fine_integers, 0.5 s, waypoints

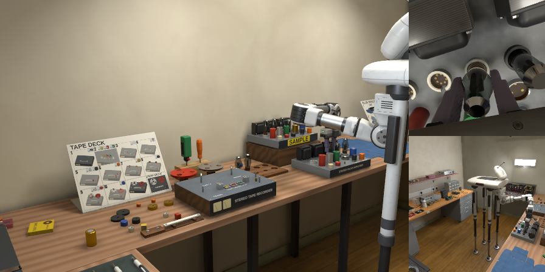R 665 -219 103, 1 0 -100, -11 -99 0, 36. Base. Camera -560 1444 610, 81 -55 -21, -57 -82 -3
66476,-21894,10277,-31361,1693,-83,3631,0,0,0

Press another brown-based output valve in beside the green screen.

66469,-21879,10378,-31360,1694,-95,4731,10,-14,-5
